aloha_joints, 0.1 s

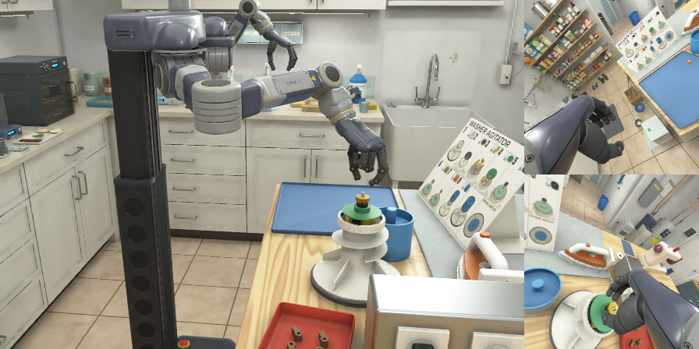R joints 58 87 -88 103 51 -85 79, 523 -303 255, 0 0 -100, 83 -55 0, 26, tips 16 28 123, 23 70 125, 6 69 125, -10 40 65, -21 39 59. L joints 104 74 -34 116 94 -110 5, 280 421 406, 0 0 -100, -100 0 0, 40, tips 15 -19 124, 21 -74 125, 4 -75 125, -12 -75 122, -27 -77 109. Torso joints 745. Base. Camera 399 -1359 635, -10 94 -34, 99 10 0
[1.807, 1.283, -0.599, 2.030, 1.641, -1.916, 0.095, 0.42, 0.015, -0.019, 0.124, 0.021, -0.074, 0.125, 0.004, -0.075, 0.125, -0.012, -0.075, 0.122, -0.027, -0.077, 0.109, 1.018, 1.517, -1.536, 1.798, 0.893, -1.490, 1.375, 0.27, 0.016, 0.028, 0.123, 0.023, 0.070, 0.125, 0.006, 0.069, 0.125, -0.010, 0.040, 0.065, -0.021, 0.039, 0.059, 0.745, 0.000, 0.000, 0.000]

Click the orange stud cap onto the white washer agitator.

[1.809, 1.274, -0.605, 2.035, 1.634, -1.913, 0.091, 0.42, 0.015, -0.019, 0.124, 0.021, -0.073, 0.125, 0.004, -0.075, 0.125, -0.012, -0.075, 0.122, -0.027, -0.078, 0.109, 0.887, 1.456, -1.598, 1.779, 0.817, -1.459, 1.415, 0.31, 0.015, 0.024, 0.124, 0.023, 0.071, 0.125, 0.006, 0.070, 0.125, -0.010, 0.040, 0.065, -0.021, 0.039, 0.060, 0.748, 0.000, 0.000, 0.001]
